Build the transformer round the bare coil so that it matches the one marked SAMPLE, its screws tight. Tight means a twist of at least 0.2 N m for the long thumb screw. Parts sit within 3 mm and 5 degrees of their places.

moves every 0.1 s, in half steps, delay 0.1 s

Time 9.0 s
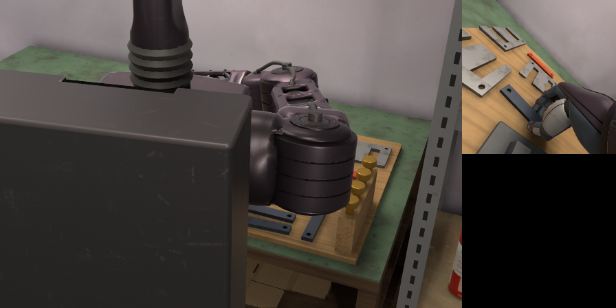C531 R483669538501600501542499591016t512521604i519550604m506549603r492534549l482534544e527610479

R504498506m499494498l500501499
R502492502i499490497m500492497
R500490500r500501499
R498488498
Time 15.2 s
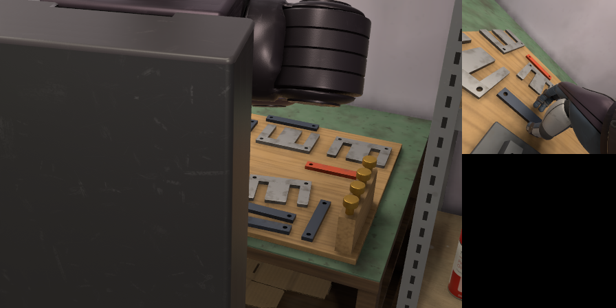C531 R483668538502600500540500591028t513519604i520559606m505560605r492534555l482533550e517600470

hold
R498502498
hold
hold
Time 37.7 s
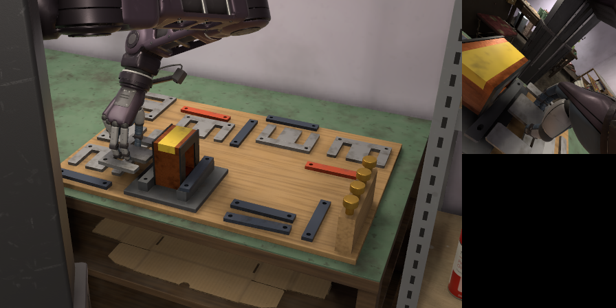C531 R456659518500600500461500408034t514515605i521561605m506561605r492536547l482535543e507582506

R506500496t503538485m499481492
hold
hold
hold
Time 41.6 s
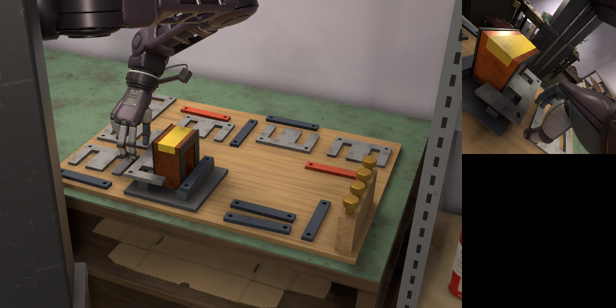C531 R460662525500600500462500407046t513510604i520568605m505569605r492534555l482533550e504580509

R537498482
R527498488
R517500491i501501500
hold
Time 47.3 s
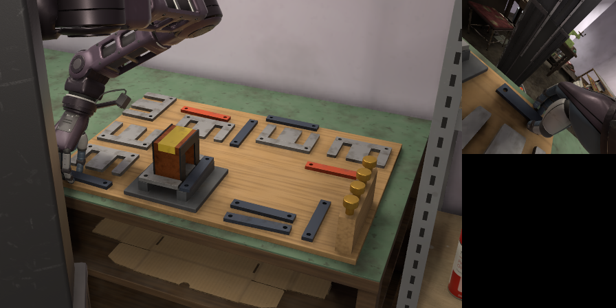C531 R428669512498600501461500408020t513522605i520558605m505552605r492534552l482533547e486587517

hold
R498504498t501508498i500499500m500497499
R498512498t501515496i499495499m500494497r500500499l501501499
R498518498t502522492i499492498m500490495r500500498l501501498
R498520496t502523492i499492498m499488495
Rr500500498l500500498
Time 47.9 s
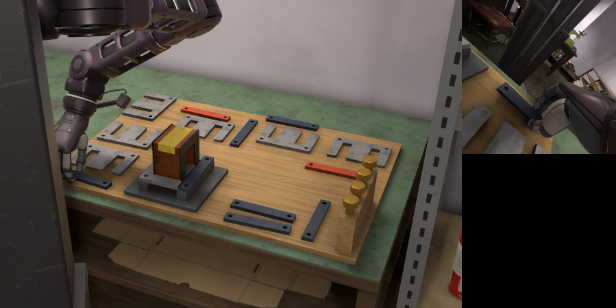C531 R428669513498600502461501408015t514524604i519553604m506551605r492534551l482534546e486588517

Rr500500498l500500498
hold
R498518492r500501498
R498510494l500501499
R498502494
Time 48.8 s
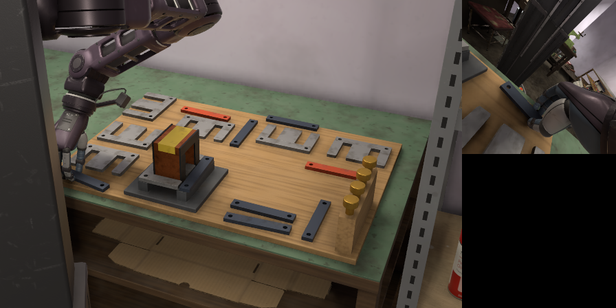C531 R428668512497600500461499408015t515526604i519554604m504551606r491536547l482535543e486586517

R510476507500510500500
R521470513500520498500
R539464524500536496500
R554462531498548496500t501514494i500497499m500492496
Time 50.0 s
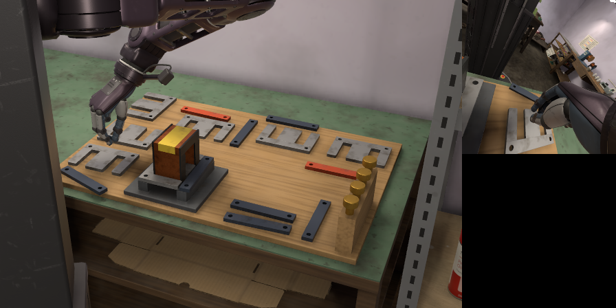C531 R446655524500600500418500443000t513535605i520548605m505543606r491534555l482533550e508576506

Rt500502500i500495500
Ri500496500
Rt501511496i499496498m499495497r500500499l500500499
Rt500508497i499498498m499496498r500500497l500500498
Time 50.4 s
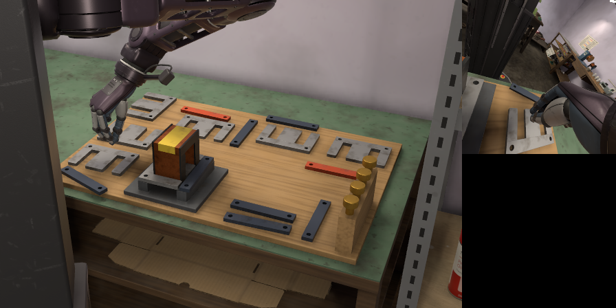C531 R446655524500600500418500443000t513536605i520544606m505543605r491534555l482533550e508576506

Rt500505498i499500499m500497499
Rt500504499
R490502491500496500500t500499500i500502501m500501500
R479506485500492500500t500490501i501508501m500510500r500500502l500500501
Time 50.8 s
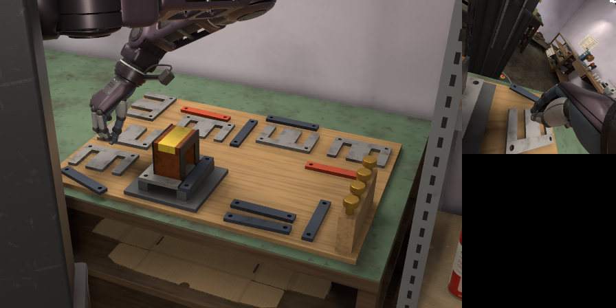C531 R446655523499600500419499442000t513537605i519545605m505543606r491534552l482533548e508576506

R463510474500484498500t500484500i500512500m500512499
R448516465500476498500t499484500i500512500m500515500
R440518461500474500500r500500502l500500501
R442518461502474500500i500504500e450516529
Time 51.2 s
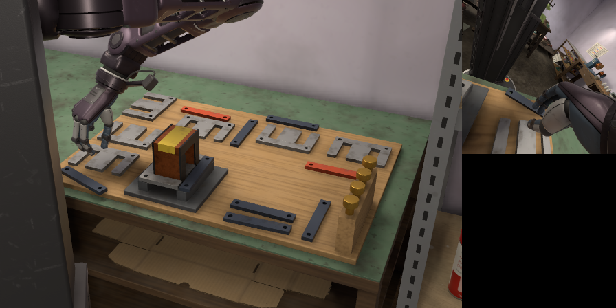C531 R436658517500600500428500430024t512521605i520558606m505558605r491534555l482533549e501579511

R454514469502480500500t500498500e459508524
R469508478500486500500
R485502487
R494500496500498500500
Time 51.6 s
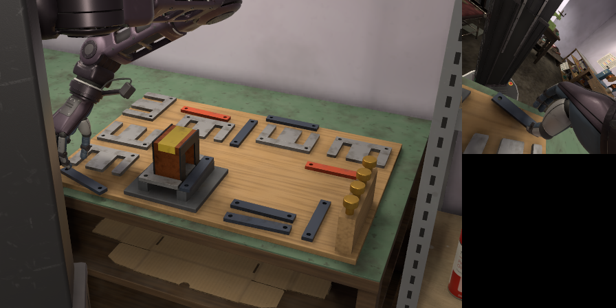C531 R429660512500600500437500423028t512519605i520559605m505559606r491534556l482533550e494581515

hold
hold
R498500498
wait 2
R500510500500500502500
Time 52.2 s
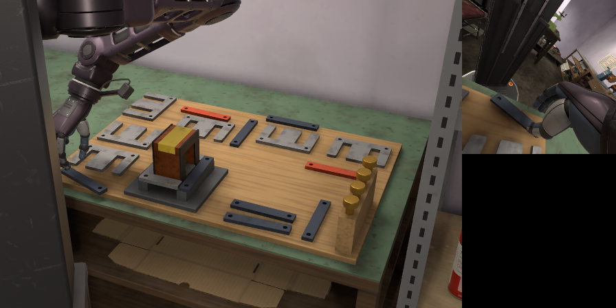C531 R429660512500600500437500423028t512519605i520559605m505559606r491534556l482533550e494581515

R500522500502500504500
R500532500502500504500
R498536500
R498530498500500502500
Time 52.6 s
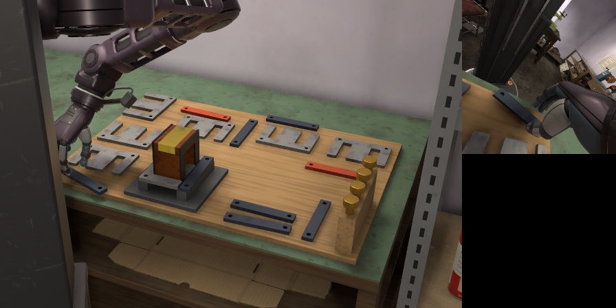C531 R429667512498600501437499423028t512519605i520559605m505559606r491534556l482533550e493585514

R498518498
hold
hold
Rt500506500i500495500m500494500
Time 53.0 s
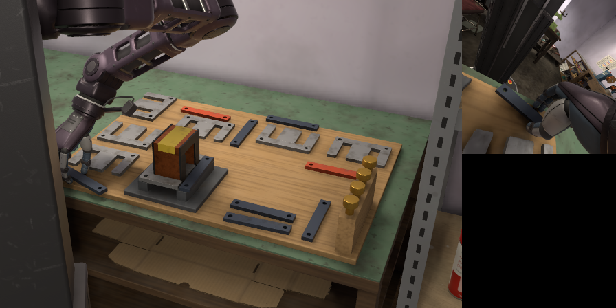C531 R429669512497600501437499423028t513519605i520559605m505559606r491534556l482533550e493587514

hold
Ri500495500m500494500
R498504498t500507500i500494500m500494500
Ri500495500m500499500
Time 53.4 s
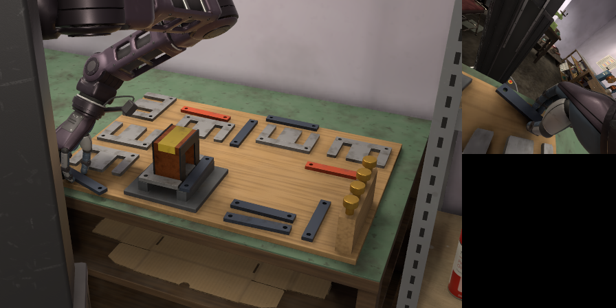C531 R429669512497600501437499423020t513521605i520554606m505553606r491534556l482533550e493587514

Rt500508499i500494499
Rt500506499i500498500m500499500
Rt500509498i500497499m500496499r500500499
Rr500500498l501500499
Ri499497499l501500498
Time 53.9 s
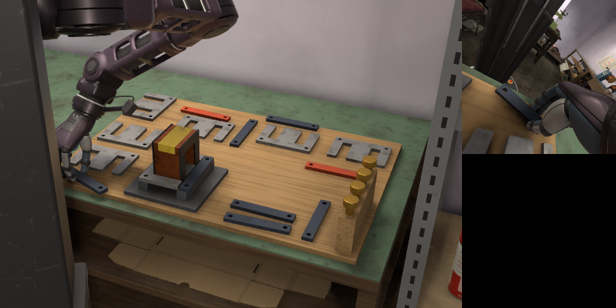C531 R429668513497600501437499423018t513521606i520551606m505552606r491534556l482533550e493587514

R498504496t500509498r500500498
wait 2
R498512496t501515496i499495498m500496498r500501499l500501499
R498520496t502523493i499491497m500492496r500501498
R498522496t502528490i498488496m499489495l500500498
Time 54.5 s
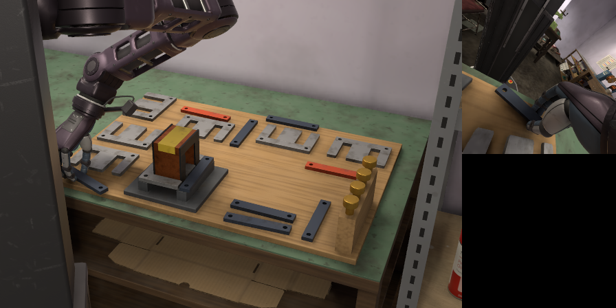C531 R429669513497600502437500423016t513522605i520550605m506550605r491534552l482534547e493587514

Rr500500498l500500498
Rr500500498
Rr500500498l501501498
R498520496r500501498
R498512496
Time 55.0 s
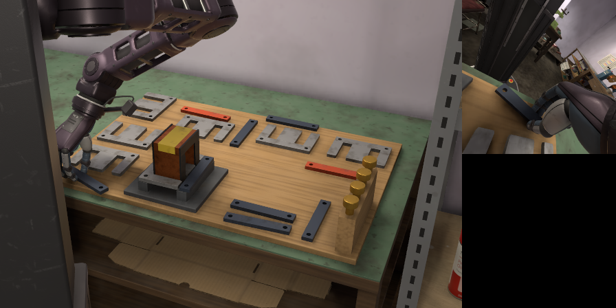C531 R429669513498600502437500423015t513522605i519549605m505549605r492535549l482534544e493587514

R498504496r500501498l500501499
R496498496
R496494496
R498488496
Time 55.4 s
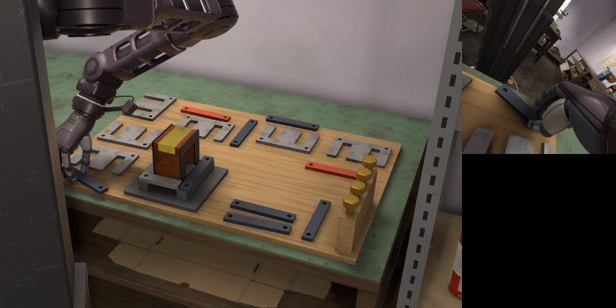C531 R429669513498600501437499423014t513523605i519550606m505550605r492536548l482535543e493587514

R500486496e504488502
R500482498
R498476500
R498478498
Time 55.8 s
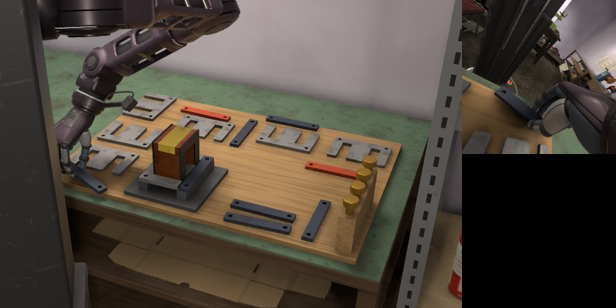C531 R429665512497600501437499423014t513523605i519550606m505550605r492536548l482535543e494585514

R498486498
R498492498
hold
hold
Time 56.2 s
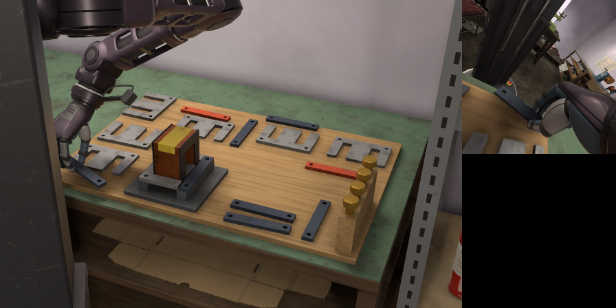C531 R429663512497600501437499423014t513523605i519550606m505550605r492536548l482535543e495583514

hold
hold
R510494507500508498500
R523490515500518496500t503526491i499488495m500489494r500501499l500500499
R543482526498532496500
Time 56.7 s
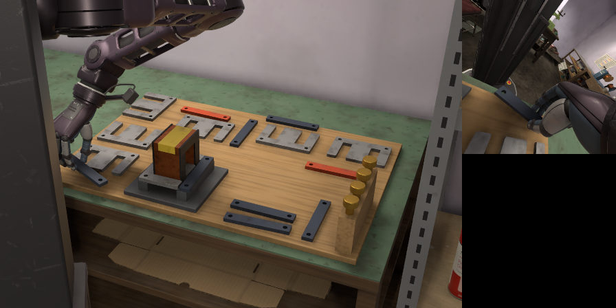C531 R432662514498600501432499427014t513523605i520550606m505550605r492536548l482535543e497582513

R560476537498546496500
R577470548500558498500e571468454
R587466555500564498500e573466444
R589460555500564498500e567464442
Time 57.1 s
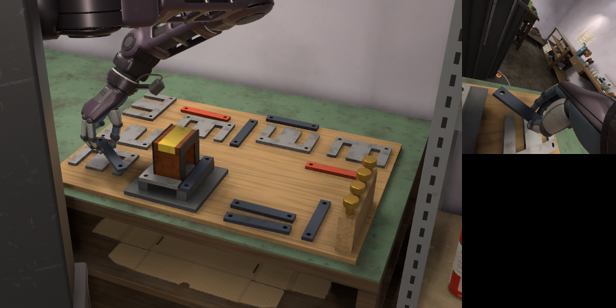C531 R447656524500600500409500459014t513523605i521550605m506550605r492536547l482535542e511576503

R585454553500562500500
R575444548500558500500
R568438544500552500500
R560448539500546500500
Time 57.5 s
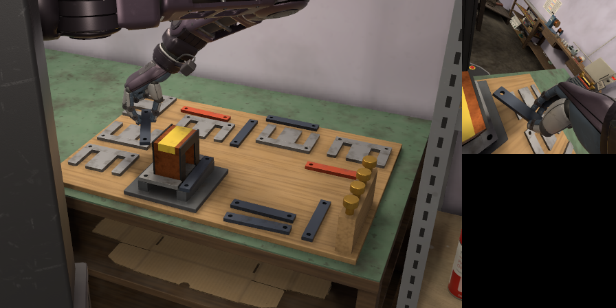C531 R464645535500600500400500501014t513523605i521549605m506550605r492536547l482535542e522569491

R558470537500542498500
R554508533500540498500
R547542527502536500500t504526490m499489495
R533560514500526500500
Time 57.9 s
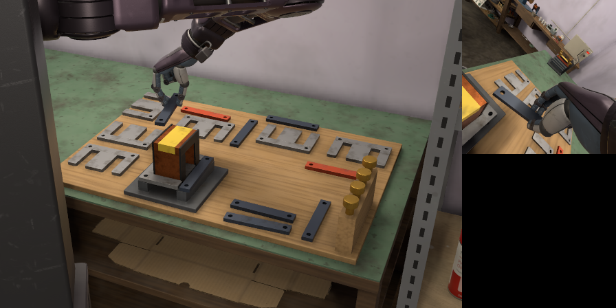C531 R476645542500600500405500530014t513523605i521549605m506550605r492536547l482535542e525569486

R520558503500516498500
R506542494500508498500
R500522492
R498508494
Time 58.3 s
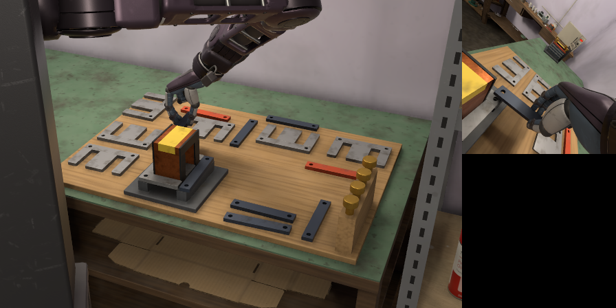C531 R479655542500600500407500537014t514523605i521550605m506550605r492536547l482535542e525572487

R498500496
hold
hold
hold
hold
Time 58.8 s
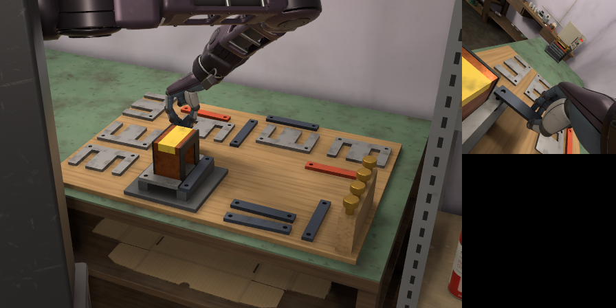C531 R479655542500600500407500537014t514523605i521550605m506550605r492536547l482535542e525572487

hold
R498498500t504526491i497487495
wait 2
R489504483494500506500
R480512465487498511500
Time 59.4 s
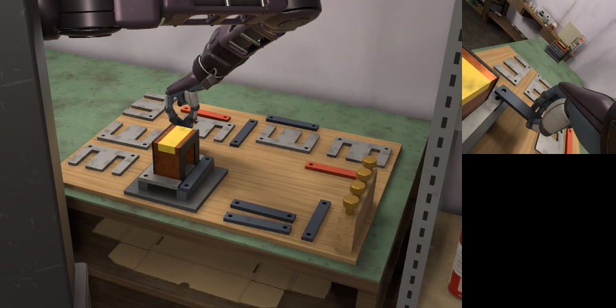C531 R478655541499600498407500537014t515523605i521550606m506550605r492536547l482535542e525573487

R477510451489498509500e504500492
R477502445496500504500
R479498451
R484500459
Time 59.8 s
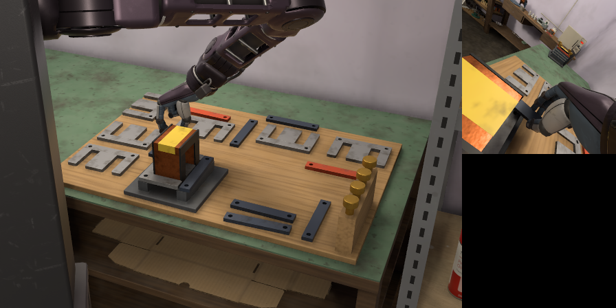C531 R474657531495600494407497537014t515523605i521550606m506550605r492536547l482535542e526572485

R492504473
R499506486
R500508496
R500508500
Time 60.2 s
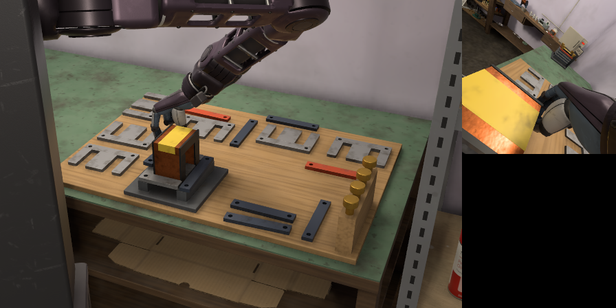C531 R473658527495600494407497537014t515523605i521550606m506550605r492536547l482535542e527572483

R498506500t502526490
hold
hold
R498500498t501513497i498493498m499495498
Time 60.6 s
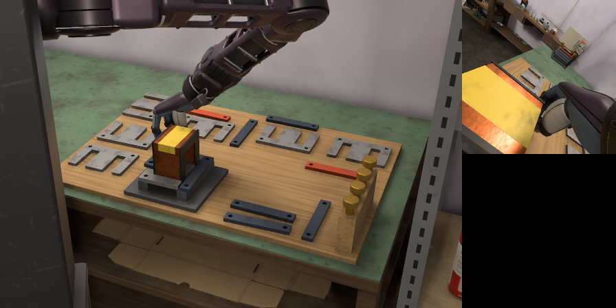C531 R473659527495600494407497537014t515523605i521550606m506550605r492536547l482535542e527572483

Rt501500500i500499500m500499500
R498498498t500498500i500502500m500502500
R500498502502500500500t500496500i500504500m500504500
R507498516508502494500t499493499i500509499m500509499r500500501l500499501
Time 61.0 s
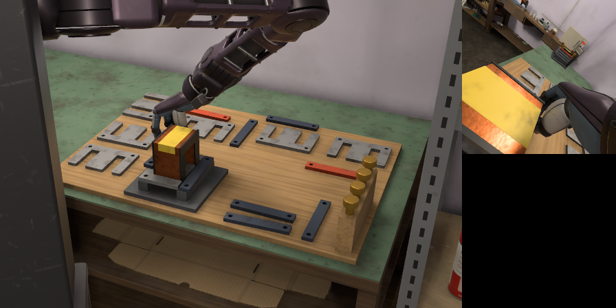C531 R473659527495600494407497537019t515520605i521553606m506552605r492536547l482535542e527572483

R514500533513502491500t498495499i499508499m500509500r500500503l500498504
R519500547508502492500t498498499m500506500r500499503l500499503
R521498553t499502500i499501500r500498506l501498503
R519498545r500499503l501499504
